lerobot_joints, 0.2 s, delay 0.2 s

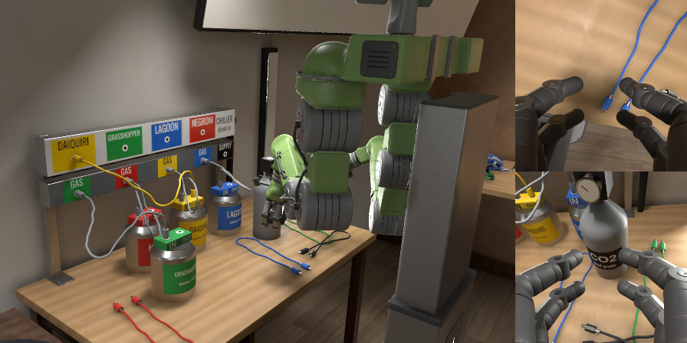R joints 58 -13 21 115 90 -112 83, 449 -407 272, 84 17 -51, 12 -98 -14, 33, tips 18 -25 147, 18 25 147, -18 24 147, -18 -25 147. L joints -47 -4 66 44 133 121 -72, 432 -148 179, 15 -4 -99, 24 -97 8, 34, tips 19 25 147, 18 -25 147, -18 -25 146, -18 25 146. Torso joints 786. Base. Camera -368 1028 767, 57 -77 -28, -80 -61 4
{"right_j1.pos": 58.2, "right_j2.pos": -13.4, "right_j3.pos": 21.4, "right_j4.pos": 114.7, "right_j5.pos": 90.3, "right_j6.pos": -111.7, "right_j7.pos": 83.2, "right_grip.pos": 26, "right_thumb_x.pos": 18.1, "right_thumb_y.pos": -24.7, "right_thumb_z.pos": 146.6, "right_index_x.pos": 18.4, "right_index_y.pos": 24.7, "right_index_z.pos": 146.8, "right_middle_x.pos": -18.4, "right_middle_y.pos": 24.4, "right_middle_z.pos": 147.1, "right_ring_x.pos": -18.4, "right_ring_y.pos": -25.4, "right_ring_z.pos": 146.5, "left_j1.pos": -46.9, "left_j2.pos": -3.8, "left_j3.pos": 65.9, "left_j4.pos": 44.0, "left_j5.pos": 133.3, "left_j6.pos": 121.5, "left_j7.pos": -71.7, "left_grip.pos": 27, "left_thumb_x.pos": 18.6, "left_thumb_y.pos": 24.8, "left_thumb_z.pos": 146.6, "left_index_x.pos": 18.4, "left_index_y.pos": -25.2, "left_index_z.pos": 146.7, "left_middle_x.pos": -18.4, "left_middle_y.pos": -25.3, "left_middle_z.pos": 146.4, "left_ring_x.pos": -18.4, "left_ring_y.pos": 24.6, "left_ring_z.pos": 146.4, "t1.pos": 786.2, "forward.pos": 0.0, "left.pos": 0.0, "turn_left.pos": 0.0}

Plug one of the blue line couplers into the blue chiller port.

{"right_j1.pos": 58.2, "right_j2.pos": -13.5, "right_j3.pos": 21.4, "right_j4.pos": 114.8, "right_j5.pos": 90.5, "right_j6.pos": -111.7, "right_j7.pos": 83.1, "right_grip.pos": 26, "right_thumb_x.pos": 18.1, "right_thumb_y.pos": -24.2, "right_thumb_z.pos": 146.5, "right_index_x.pos": 18.4, "right_index_y.pos": 24.3, "right_index_z.pos": 146.7, "right_middle_x.pos": -18.4, "right_middle_y.pos": 24.0, "right_middle_z.pos": 147.0, "right_ring_x.pos": -18.4, "right_ring_y.pos": -26.1, "right_ring_z.pos": 146.2, "left_j1.pos": -50.9, "left_j2.pos": 11.0, "left_j3.pos": 51.3, "left_j4.pos": 30.9, "left_j5.pos": 142.6, "left_j6.pos": 113.6, "left_j7.pos": -86.9, "left_grip.pos": 27, "left_thumb_x.pos": 18.6, "left_thumb_y.pos": 25.5, "left_thumb_z.pos": 146.5, "left_index_x.pos": 18.4, "left_index_y.pos": -25.3, "left_index_z.pos": 146.6, "left_middle_x.pos": -18.4, "left_middle_y.pos": -25.4, "left_middle_z.pos": 146.4, "left_ring_x.pos": -18.4, "left_ring_y.pos": 24.7, "left_ring_z.pos": 146.3, "t1.pos": 786.2, "forward.pos": -0.2, "left.pos": -0.1, "turn_left.pos": 0.0}
